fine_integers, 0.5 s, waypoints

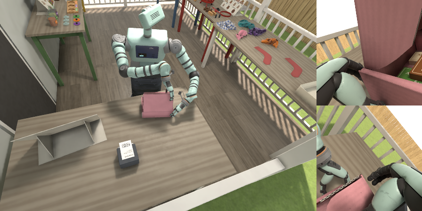R 520 166 1000, 6 2 -100, 93 36 7, 73, tips 12 -5 104, 18 81 105, 3 81 105. L 563 210 838, 3 -53 -85, -89 37 -27, 45, tips 12 -11 104, 18 -68 106, 4 -68 105. Base. Camera 1258 4 1839, -61 8 -79, 3 100 7
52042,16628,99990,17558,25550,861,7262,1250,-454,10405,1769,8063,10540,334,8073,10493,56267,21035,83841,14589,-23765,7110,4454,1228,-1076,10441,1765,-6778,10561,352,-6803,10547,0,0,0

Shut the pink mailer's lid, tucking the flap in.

50500,16333,98915,17292,25191,1732,5380,1309,883,10499,1768,7248,10565,337,7467,10503,56284,21014,83821,14601,-23754,7106,4383,1531,-1162,10436,1768,-6760,10560,397,-6823,10524,0,-3,-3
